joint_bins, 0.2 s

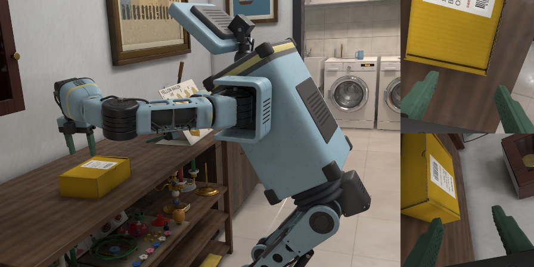R joints 116 33 -110 120 -21 -38 25, 521 44 958, 61 78 -15, 20 3 98, 60. L joints 122 53 -82 82 97 -96 -54, 573 351 968, 0 -13 -99, -100 -10 1, 70. Torso joints 378. Base. Camera -361 1370 1344, 43 -87 -25, -90 -43 -5

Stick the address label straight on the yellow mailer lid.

done
